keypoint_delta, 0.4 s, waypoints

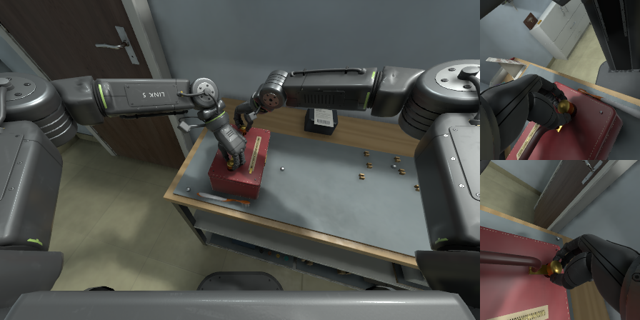R 13 407 462, 0 100 0, -68 0 73, 16, tips 10 25 104, 21 55 105, 5 52 104, -8 34 48, -18 34 43. L -25 408 308, 0 100 0, -78 0 63, 16, tips 12 -24 104, 21 -56 106, 5 -51 105, -8 -34 49, -18 -34 44. Base. Head 0 52. Camera 1307, 0 79 61, 100 0 0

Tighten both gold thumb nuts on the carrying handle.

R498501500491499511511500491t505516495i498492498m501497498r499502500l500500500 L500500498509499493489499508t502496499i499505498m500498499r500499502l500500502 B500500500
